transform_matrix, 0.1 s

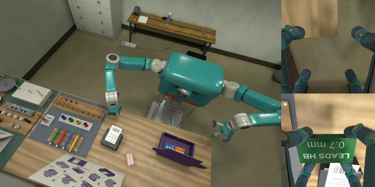R 442 -437 132, 0 1 -100, 62 79 1, 61, tips 0 -37 123, 38 0 123, 0 37 123, -38 0 123. L 350 266 205, 1 0 -100, -72 -70 0, 86, tips 0 50 123, 50 0 123, 0 -50 123, -49 0 123. Base. Camera 793 -191 1077, -51 -11 -85, -34 94 8
right matrix: -0.788 0.615 0.002 0.442 0.615 0.788 0.006 -0.437 0.002 0.006 -1.000 0.132; gripper: 0.061; thumb: 0.000 -0.037 0.123; index: 0.038 0.000 0.123; middle: 0.000 0.037 0.123; ring: -0.038 0.000 0.123
left matrix: 0.697 -0.717 0.007 0.350 -0.717 -0.697 -0.001 0.266 0.006 -0.004 -1.000 0.205; gripper: 0.086; thumb: 0.000 0.050 0.123; index: 0.050 0.000 0.123; middle: 0.000 -0.050 0.123; ring: -0.049 0.000 0.123
base: 0.000 0.000 0.000

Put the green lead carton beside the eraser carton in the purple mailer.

right matrix: -0.783 0.622 0.000 0.449 0.622 0.783 0.005 -0.390 0.003 0.004 -1.000 0.144; gripper: 0.046; thumb: 0.000 -0.028 0.121; index: 0.025 0.000 0.121; middle: 0.000 0.025 0.120; ring: -0.025 0.000 0.120
left matrix: 0.697 -0.717 0.007 0.351 -0.717 -0.697 -0.002 0.266 0.006 -0.003 -1.000 0.205; gripper: 0.087; thumb: 0.000 0.051 0.123; middle: 0.000 -0.051 0.123
